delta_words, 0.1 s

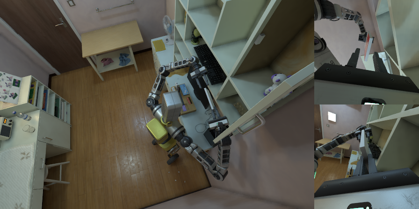R 301 896 397, -13 0 99, 86 -50 11, 11. L 258 876 573, 24 15 -96, 84 -53 13, 40. Base. Camera 1632, -7 89 44, 100 8 0

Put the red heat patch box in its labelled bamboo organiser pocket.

R left 2 down 6 away 8 tipnear 1 tipright 2 close 2 L left 1 down 1 away 1 tipaway 0
